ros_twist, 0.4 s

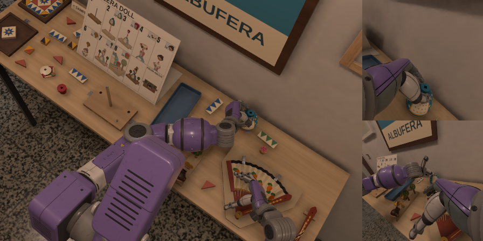R 441 -171 156, -18 68 -71, 97 26 0, 96, tips 15 -12 123, 21 106 124, 4 106 125, -13 107 122. L 764 -56 82, 62 -45 -64, -59 -81 0, 22, tips 15 -20 125, 15 -70 126, 6 -44 75, -10 -40 67. Base. Camera -2 -191 1383, 40 22 -89, 58 -81 6

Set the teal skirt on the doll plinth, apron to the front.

right_twist: {linear: {x: 0.000, y: 0.000, z: 0.000}, angular: {x: 0.00, y: 0.00, z: 0.00}}
right_gripper: {position: 0.096}
right_thumb: {thumb_x: 0.000, thumb_y: 0.000, thumb_z: 0.000}
right_index: {index_x: 0.000, index_y: 0.000, index_z: 0.000}
right_middle: {middle_x: 0.000, middle_y: 0.000, middle_z: 0.000}
right_ring: {ring_x: 0.000, ring_y: 0.000, ring_z: 0.000}
left_twist: {linear: {x: 0.004, y: -0.002, z: -0.004}, angular: {x: 0.00, y: 0.00, z: 0.00}}
left_gripper: {position: 0.000}
left_thumb: {thumb_x: -0.001, thumb_y: -0.017, thumb_z: 0.000}
left_index: {index_x: 0.000, index_y: 0.021, index_z: 0.000}
left_middle: {middle_x: 0.000, middle_y: 0.000, middle_z: 0.000}
left_ring: {ring_x: 0.000, ring_y: 0.000, ring_z: 0.000}
cmd_vel: {linear: {x: 0.000, y: 0.000}, angular: {z: 0.000}}
